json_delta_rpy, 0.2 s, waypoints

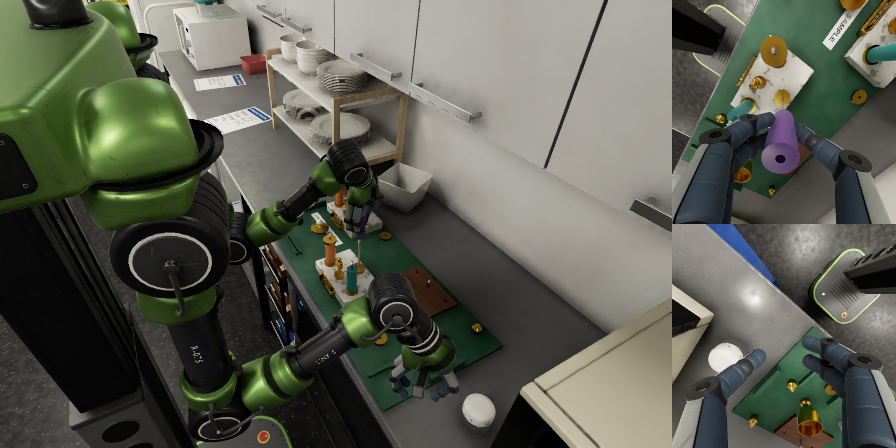R 403 -341 1143, 0 -1 -100, -71 70 0, 40, tips 0 -29 146, 12 28 147, -12 28 147. L 517 81 1202, 0 1 -100, 87 50 1, 18, tips 0 18 145, 12 -18 147, -12 -16 146. Base. Camera 82 -623 1856, 36 70 -62, 89 -46 -1

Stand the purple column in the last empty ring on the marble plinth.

{"right": {"position": {"x": 0.1, "y": -0.1, "z": 0.0}, "grip": 0.32, "thumb": {"thumb_x": 0.0, "thumb_y": -1.0, "thumb_z": 0.0}, "index": {"index_x": 0.0, "index_y": 0.1, "index_z": -0.1}, "middle": {"middle_x": 0.0, "middle_y": 0.1, "middle_z": -0.1}}, "left": {"position": {"x": -0.3, "y": 0.2, "z": -16.6}, "rotation": {"roll": 0.3, "pitch": 2.1, "yaw": 0.0}, "grip": 0.02, "thumb": {"thumb_x": 0.0, "thumb_y": -9.5, "thumb_z": -3.5}, "index": {"index_x": 0.0, "index_y": 10.1, "index_z": -3.1}, "middle": {"middle_x": 0.0, "middle_y": 7.0, "middle_z": -2.6}}, "base": {"forward": 0.0, "left": 0.1, "turn_left": 0.0}}
